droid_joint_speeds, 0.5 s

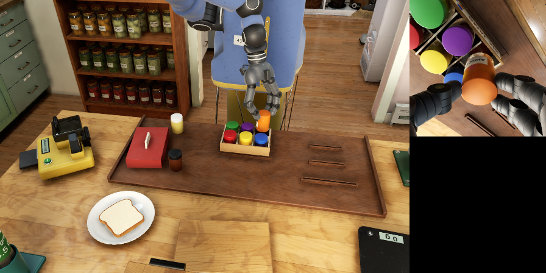R joints 131 18 -109 130 -54 10 65, 558 95 1011, 22 21 -95, -76 65 -4, 36, tips 0 -30 176, 15 29 178, -15 28 178. Torso joints 564. Base. Camera 1587 162 1714, -76 -21 -62, -24 97 -3

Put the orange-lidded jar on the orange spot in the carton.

[-0.09, 0.00, -0.03, 0.02, 0.03, -0.12, -0.01, 0.86, 0.000, 0.000, 0.000, 0.000, 0.000, 0.000, 0.000, 0.000, 0.000, 0.000, 0.000, 0.000, 0.000]
